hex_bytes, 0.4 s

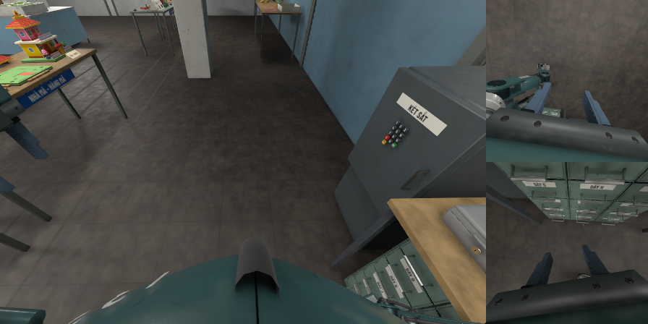R 416 766 59, 35 93 10, 31 -2 -95, 57. L -367 226 208, -1 100 0, 3 0 100, 60. Base. Head 3 46. Camera 1354, 0 72 70, 100 0 0

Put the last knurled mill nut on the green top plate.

707AE5BB3706898A867AC80080080080080080073B800800800800800
